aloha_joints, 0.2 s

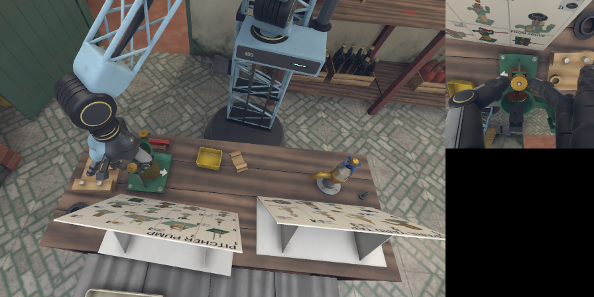R joints 12 42 -16 87 13 52 47, 753 -287 181, 0 -1 -100, 20 -98 1, 30, tips 0 -29 175, 30 108 171, 0 24 178, -30 98 175. Torso joints 530. Base. Camera 964 27 780, -50 -10 -86, -27 96 5
[0.204, 0.730, -0.277, 1.526, 0.222, 0.910, 0.821, 0.20, 0.000, -0.029, 0.175, 0.030, 0.108, 0.171, 0.000, 0.024, 0.178, -0.030, 0.098, 0.175, 0.530, 0.000, 0.000, 0.000]

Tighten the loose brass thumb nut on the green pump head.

[0.205, 0.730, -0.277, 1.526, 0.222, 0.910, 0.820, 0.22, 0.000, -0.031, 0.175, 0.030, 0.110, 0.169, 0.000, 0.027, 0.177, -0.030, 0.102, 0.173, 0.530, 0.000, 0.000, 0.000]
